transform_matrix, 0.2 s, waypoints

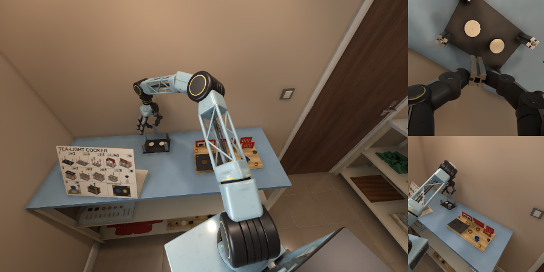R 901 97 1061, -1 2 -100, -14 99 2, 15, tips 0 -20 175, 30 99 175, 0 18 178, -30 99 175. Base. Camera 12 166 1757, 63 -33 -70, -46 -89 0
matrix: -0.990 -0.140 -0.011 0.901 -0.140 0.990 0.024 0.097 0.007 0.025 -1.000 1.061; gripper: 0.015; thumb: 0.000 -0.020 0.175; index: 0.030 0.099 0.175; middle: 0.000 0.018 0.178; ring: -0.030 0.099 0.175
base: 0.000 0.000 0.000

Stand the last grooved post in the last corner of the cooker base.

matrix: -0.985 -0.175 0.000 0.924 -0.175 0.984 0.027 0.138 -0.005 0.027 -1.000 1.061; gripper: 0.000; thumb: 0.000 -0.009 0.171; middle: 0.000 0.000 0.171
